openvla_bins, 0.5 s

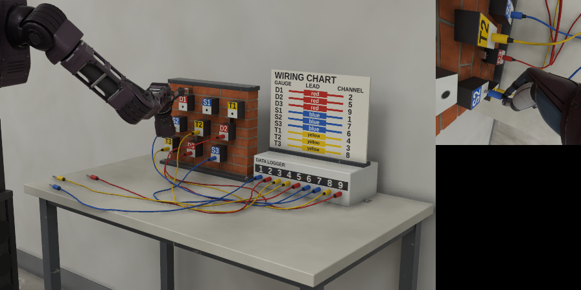R -175 -49 2160, -20 15 97, 32 95 -8, 0, tips 9 33 104, 14 45 106, 5 37 54, -8 34 48, -18 34 43. Base. Camera 561, 0 -98 -22

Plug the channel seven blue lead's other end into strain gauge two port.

135 125 136 128 128 128 2 128 129 128 128 128 128 128 128 128 128 129 127 128 128 128 128 128 128
